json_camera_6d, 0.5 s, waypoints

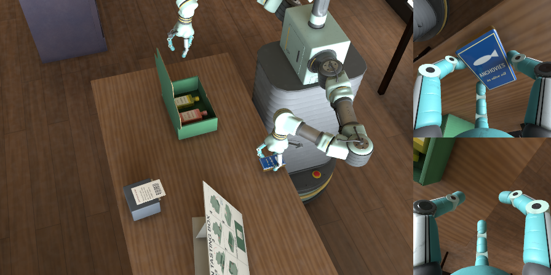R -118 -408 2117, -14 70 70, -33 -70 63, 61, tips 0 -38 147, 33 19 147, -33 19 147. L 263 85 1877, -11 63 77, 30 76 -58, 61, tips 0 49 147, 27 -19 145, -27 -19 145. Base. Camera 1586, 1 -61 -80
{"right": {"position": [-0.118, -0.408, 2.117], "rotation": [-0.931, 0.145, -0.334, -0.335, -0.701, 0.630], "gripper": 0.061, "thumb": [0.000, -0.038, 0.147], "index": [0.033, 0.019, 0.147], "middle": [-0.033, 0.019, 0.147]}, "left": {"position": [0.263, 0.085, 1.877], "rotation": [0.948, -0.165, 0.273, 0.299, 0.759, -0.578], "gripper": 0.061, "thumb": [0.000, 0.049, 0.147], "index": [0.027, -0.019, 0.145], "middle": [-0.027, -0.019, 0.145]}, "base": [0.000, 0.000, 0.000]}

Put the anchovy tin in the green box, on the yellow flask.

{"right": {"position": [-0.118, -0.408, 2.117], "rotation": [-0.931, 0.144, -0.334, -0.335, -0.701, 0.630], "gripper": 0.061, "thumb": [0.000, -0.039, 0.147], "index": [0.034, 0.019, 0.146], "middle": [-0.033, 0.019, 0.147]}, "left": {"position": [0.221, -0.004, 1.831], "rotation": [0.948, -0.164, 0.272, 0.298, 0.759, -0.578], "gripper": 0.046, "thumb": [0.000, 0.031, 0.144], "index": [0.025, -0.005, 0.143], "middle": [-0.025, -0.004, 0.143]}, "base": [0.000, 0.000, 0.000]}
